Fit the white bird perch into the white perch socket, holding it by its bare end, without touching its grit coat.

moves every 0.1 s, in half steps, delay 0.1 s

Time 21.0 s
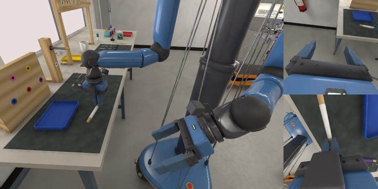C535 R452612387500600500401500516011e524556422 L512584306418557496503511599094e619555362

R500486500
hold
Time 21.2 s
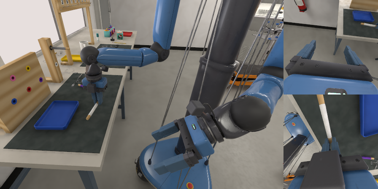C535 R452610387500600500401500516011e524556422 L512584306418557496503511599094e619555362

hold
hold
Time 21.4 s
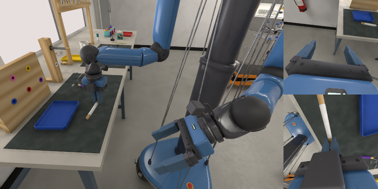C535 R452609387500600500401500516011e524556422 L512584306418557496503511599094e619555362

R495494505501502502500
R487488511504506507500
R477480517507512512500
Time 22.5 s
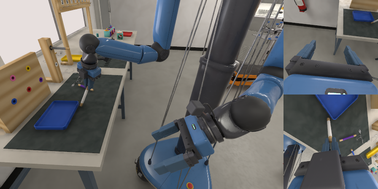C535 R437596404474594523418466547011e524556422 L512584306418557496503511599094e619555362

R475470553514530516500
R475466555516530517500
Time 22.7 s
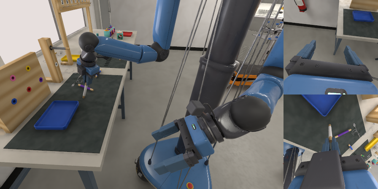C535 R434593410472591531427459554011e523556421 L512584306418557496503511599094e619555362

R472462557516530519500
R471458554516530519500
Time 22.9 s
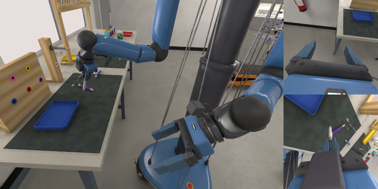C535 R431589416470587540436451559011e521556421 L512584306418557496503511599094e619555362

R469454554516528519500
R466452551515528521500
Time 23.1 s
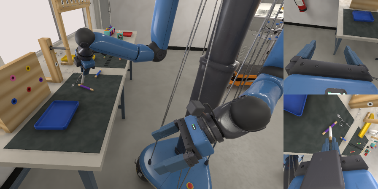C535 R428584422469582548447443563011e518556420 L512584306418557496503511599094e619555362

R464452548517528521500
R465452544517528521500
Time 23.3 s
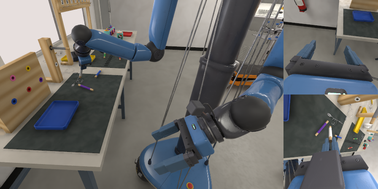C535 R424578428468576556459435564011e514556419 L512584306418557496503511599094e619555362

R468454543515526521500
R468456541513526520500
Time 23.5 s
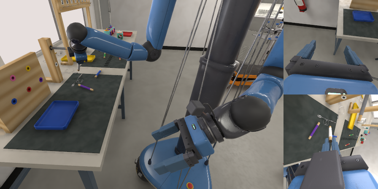C535 R420573433468570564471429564011e511555418 L512584306418557496503511599094e619555362

R469460539513528520500
R474466534513526520500
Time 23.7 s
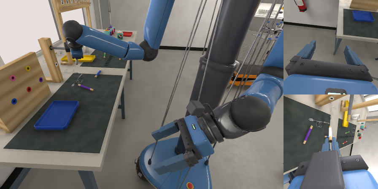C535 R416569437470564570484424563011e506554417 L512584306418557496503511599094e619555362

R478472527512520518500
R485480519508514510500
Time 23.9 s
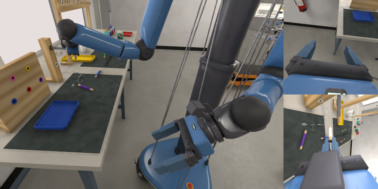C535 R414565441473559576495420560011e503553417 L512584306418557496503511599094e619555362

R491488512504508507500
R498494506503504503500
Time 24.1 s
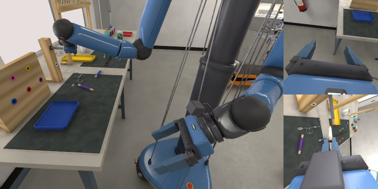C535 R412563443474556579501419558011e501552416 L512584306418557496503511599094e619555362

R499498502
hold
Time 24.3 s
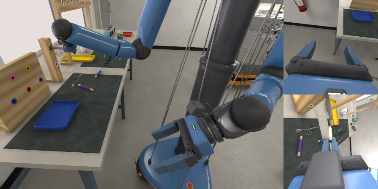C535 R412563443475555580502418557011e501552416 L512584306418557496503511599094e619555362

hold
hold
hold
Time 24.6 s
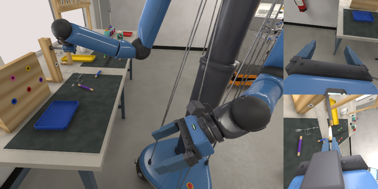C535 R412563443475555580502418557011e501552416 L512584306418557496503511599094e619555362

hold
R507506489496502505500
R513516475491502510500
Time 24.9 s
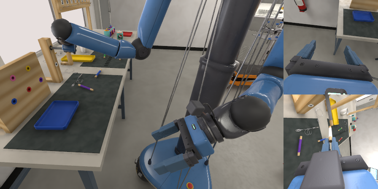C535 R412564442474555579503419558011e502553416 L512584306418557496503511599094e619555362

R519530460486504515500
R526538449480504519500
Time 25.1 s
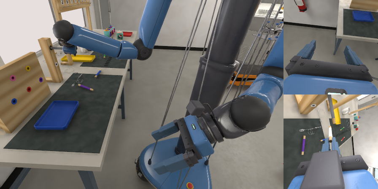C535 R414567438472558577509422562011e504553416 L512584306418557496503511599094e619555362

R527540447477504523500
R524536451473504522500
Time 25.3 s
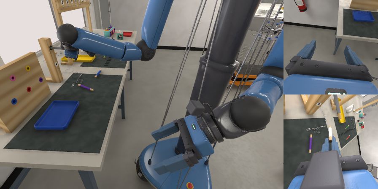C535 R417571432468562572516429568011e509554417 L512584306418557496503511599094e619555362

R518528457473506522500
R515520461473506522500
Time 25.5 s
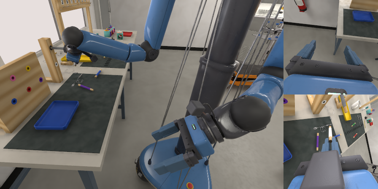C535 R419574427464566566524438575011e512555417 L512584306418557496503511599094e619555362

R517518459475508522500
R521520454477512523500
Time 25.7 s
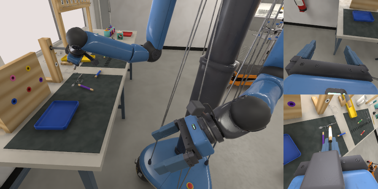C535 R421577422460569561531448579011e516556418 L512584306418557496503511599094e619555362

R526524451477514525500
R533528453477514523500
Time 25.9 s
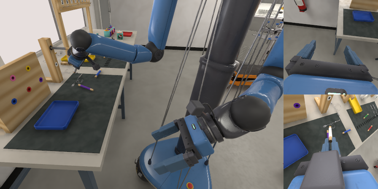C535 R424579417457570557540458582011e519556419 L512584306418557496503511599094e619555362

R540530461474510520500
R541532472472508519500
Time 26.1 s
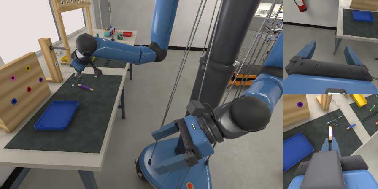C535 R428583412454572552546469583011e523556421 L512584306418557496503511599094e619555362

R540532482471508517500
R539532488469506514500
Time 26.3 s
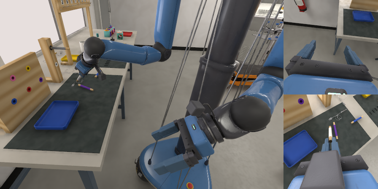C535 R433586410450574546551482584011e529556424 L512584306418557496503511599094e619555362

R535534493472504511500
R528534495479502509500
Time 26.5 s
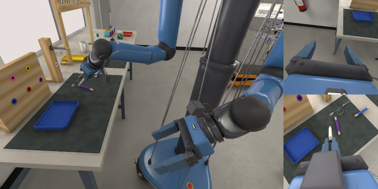C535 R437590409447576538553494585011e535556428 L512584306418557496503511599094e619555362

R520534495485502502500
R514534493489500495500
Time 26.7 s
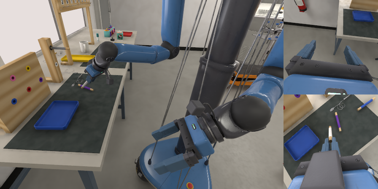C535 R439594408447577534553500585011e538556430 L512584306418557496503511599094e619555362

R517532490491500487500
R523530485489500480500
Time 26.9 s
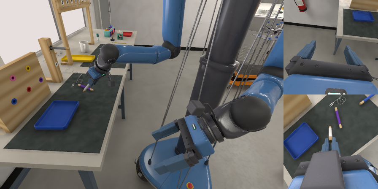C535 R441597407450581531553500585011e539556430 L512584306418557496503511599094e619555362

R525530484485500477500
R527532485484500475500
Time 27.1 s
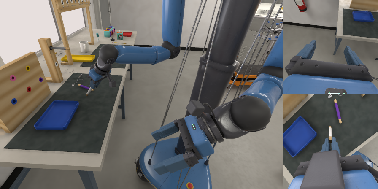C535 R444600405457586527553501585011e538556430 L512584306418557496503511599094e619555362

R525536486485500473500
R520538489485500473500
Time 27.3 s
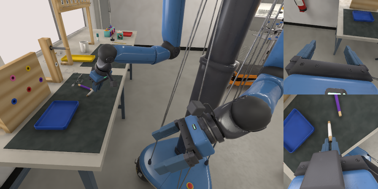C535 R447604403465591521553500585011e537556429 L512584306418557496503511599094e619555362

R515542492484500475500
R512544493484500475500
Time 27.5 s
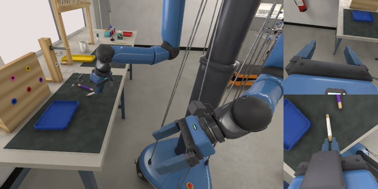C535 R449608402474595516553501585011e536556427 L512584306418557496503511599094e619555362

R510540494486500475500
R508538494485500477500
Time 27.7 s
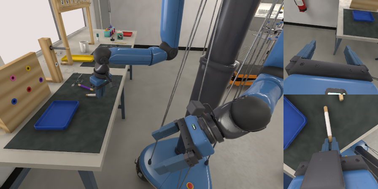C535 R450613402483598510553500585011e534556426 L512584306418557496503511599094e619555362

R507536496485500477500
R505534497487500480500
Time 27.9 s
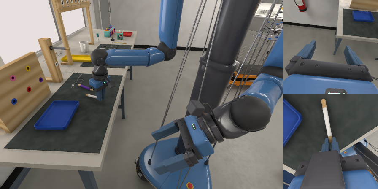C535 R451617401492600505553501584011e531556425 L512584306418557496503511599094e619555362

R502526499492500485500
R501516498494500490500
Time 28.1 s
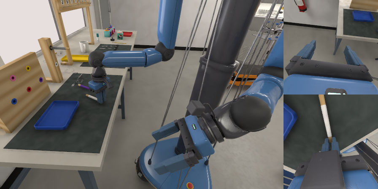C535 R451620401497600501553500585011e529556424 L512584306418557496503511599094e619555362

R500508500
R502504501499498498500
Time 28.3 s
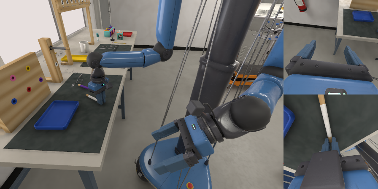C535 R451620401499600500554501584011e528556424 L512584306418557496503511599094e619555362

hold
hold
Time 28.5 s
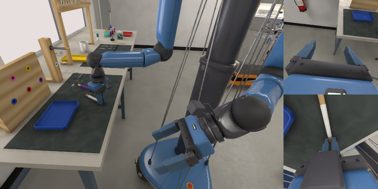C535 R451620401499600500553501585011e528556424 L512584306418557496503511599094e619555362

R500504500501500498539
hold
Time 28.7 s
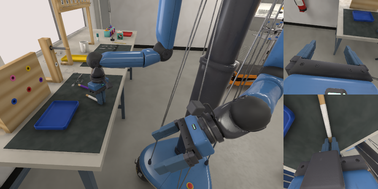C535 R451620401500600500553500585011e528556424 L512584306418557496503511599094e619555362

hold
hold
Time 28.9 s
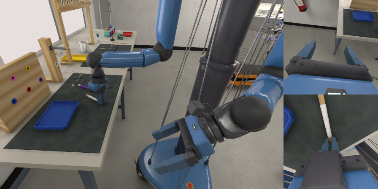C535 R451621401500600500553500585018e528557423 L512584306418557496503511599094e619555362

hold
R500500500
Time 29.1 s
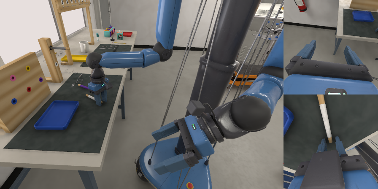C535 R451621401500600500553500585047e528557423 L512584306418557496503511599094e619555362

hold
hold
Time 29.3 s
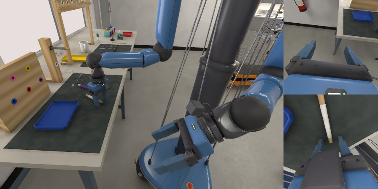C535 R451621401500600500553500585050e528557423 L512584306418557496503511599094e619555362

R500498500
R500494500
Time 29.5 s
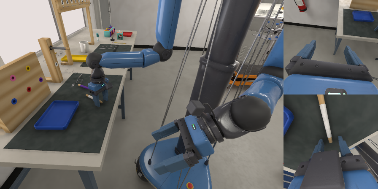C535 R451621401500600500553500585050e528557423 L512584306418557496503511599094e619555362

R500486500
R500476500
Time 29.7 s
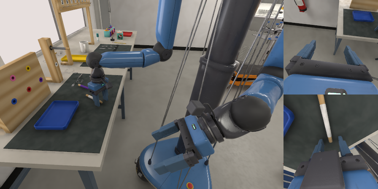C535 R451620401500600500553500585050e528557424 L512584306418557496503511599094e619555362

R500466500
R500462500
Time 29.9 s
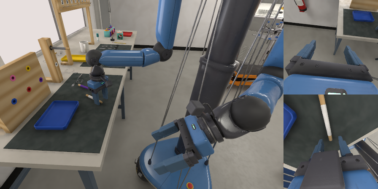C535 R451616401500600500553500585050e528557424 L512584306418557496503511599094e619555362

R500460500
R500468500
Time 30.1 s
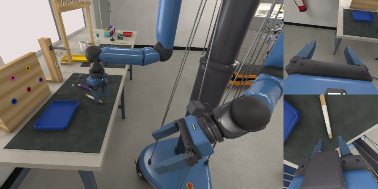C535 R451612401500600500553500585050e528557424 L512584306418557496503511599094e619555362

R500480500
R500490500
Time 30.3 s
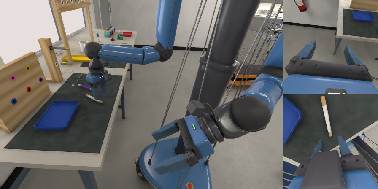C535 R452609401500600500553500585050e528557424 L512584306418557496503511599094e619555362

hold
hold
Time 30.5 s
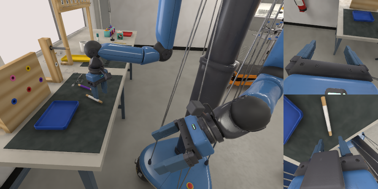C535 R451609401500600500553500585050e528557423 L512584306418557496503511599094e619555362

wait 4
R500510500
R500522500
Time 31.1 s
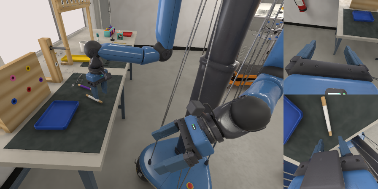C535 R451610401500600500553500585050e528557423 L512584306418557496503511599094e619555362

R500534500
R500542500499502502500
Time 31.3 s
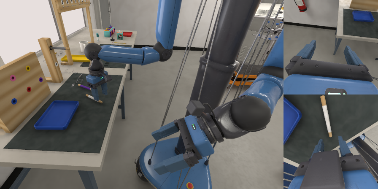C535 R451613401500600500553500585050e528557423 L512584306418557496503511599094e619555362

R500542500
R500534500
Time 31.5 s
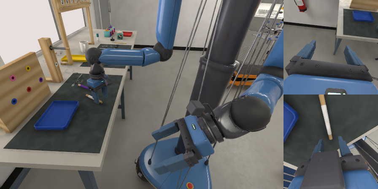C535 R451618401500600500554500584050e528557424 L512584306418557496503511599094e619555362

R500522500
R500512500
